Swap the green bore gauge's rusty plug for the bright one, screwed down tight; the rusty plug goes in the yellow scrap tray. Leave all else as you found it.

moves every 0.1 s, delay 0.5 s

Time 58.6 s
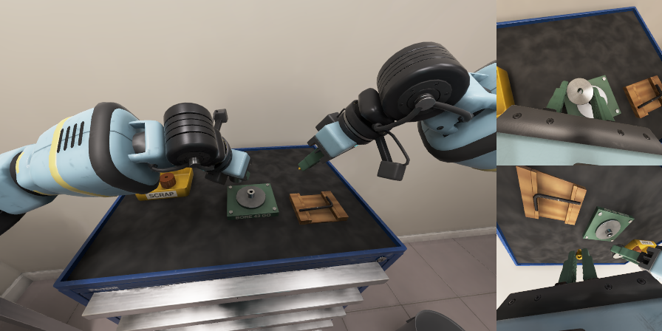C535 R535556322466585540419495442012e622536278 L498567331526577559591500459042e409541280 E494535

hold
hold
L500501499
L500503499
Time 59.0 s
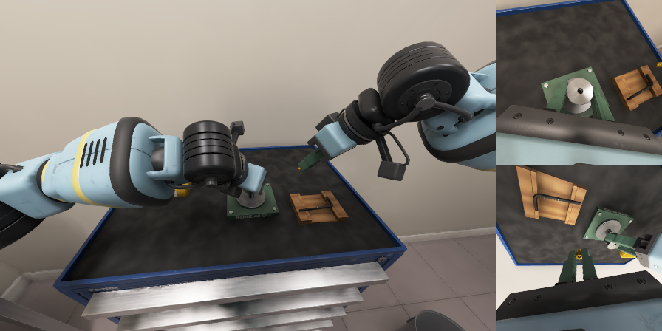C535 R535556322466585540419495442012e622536278 L504572327529576558589500455042e414543282 E494535

L500505499
L500505500
L500506500
L500506500
L500505499
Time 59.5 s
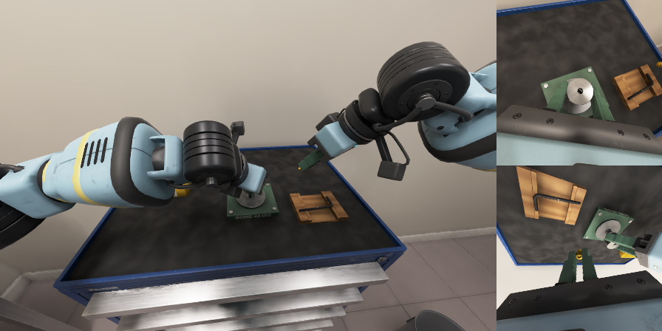C535 R535556322466585540419495442012e622536278 L504572327530576557589500454042e414543282 E494535

L500504499
L500505500
L500505500
L500505500
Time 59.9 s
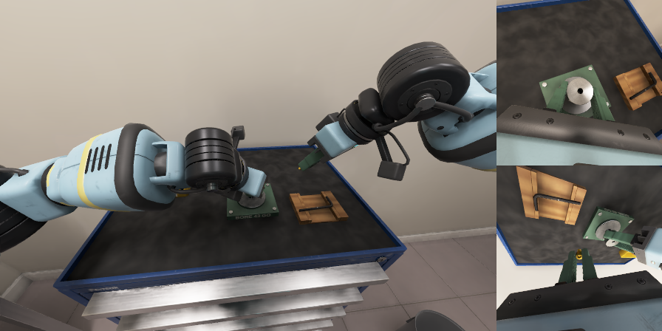C535 R535556322466585540419495442012e622536278 L505575327529576557589500454042e413545282 E494535

hold
L500501499
hold
hold
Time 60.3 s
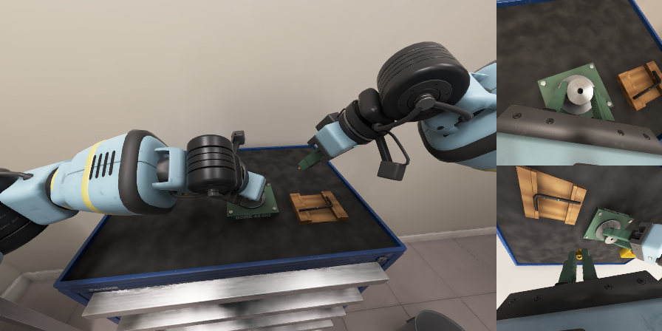C535 R535556322466585540419495442012e622536278 L505577327529577557589500454042e413546282 E494535

L500500500500500500518
hold
hold
hold
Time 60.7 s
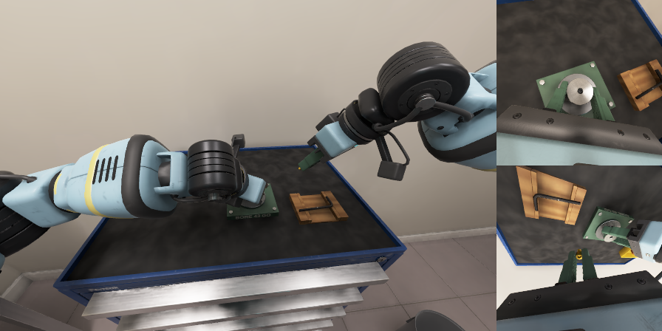C535 R535556322466585540419495442012e622536278 L505579327529576557589500454042e413547282 E494535

hold
R494502500498499498500 L498495496
R486503501496498495500 L495489491
R477505501492496492500 L489482487500501500500e487487495
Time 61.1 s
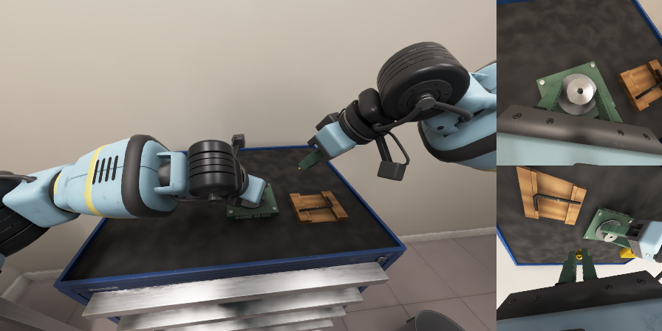C535 R535556322466585540419495442012e622536278 L505578327529576558589500454060e413547282 E494535

R471506501490496490500 L482478484500502500500
R468507501489496489500 L471481484500506499500
R468507501489495488500 L460488486501511499500
R467507501488495488500 L454492488502514499500
R467507501489495488500 L454492489502514498500
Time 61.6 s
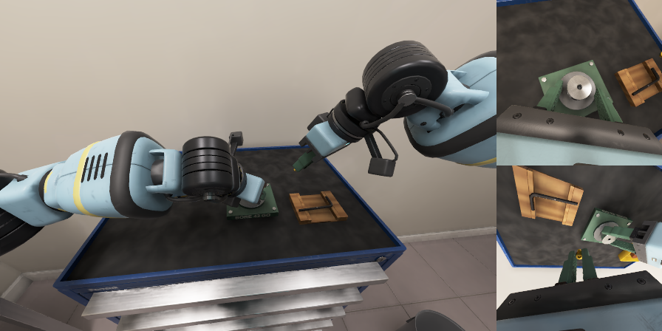C535 R530557322471590533421496439012e614535284 L502574323530576557589500454060e410544281 E494535

R470508501489496489500 L461494490501512498500e458504464
R473510501490496490500 L470495492501509499500
R483514501494497493500 L483497496501505500500
R493519500 L494500499500502500500
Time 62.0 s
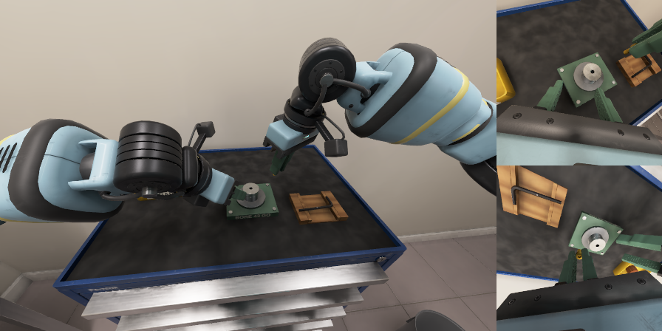C535 R516560323486598515425499434012e593530294 L487568317539575554581500442060e392544271 E494535

R500514501499500500500
hold
hold
hold
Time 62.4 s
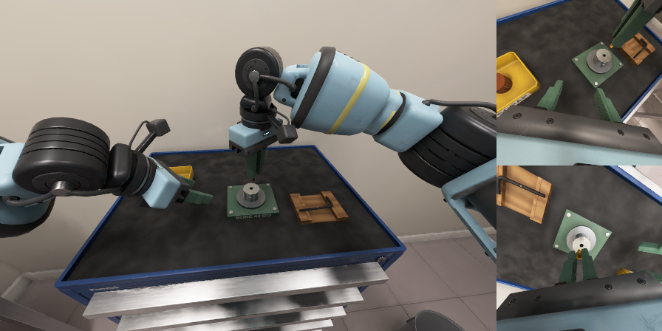C535 R505564324499600501429500430012e577529297 L474566314547573550573500432060e380545260 E494535

hold
R500502500
R500504500
R500506500
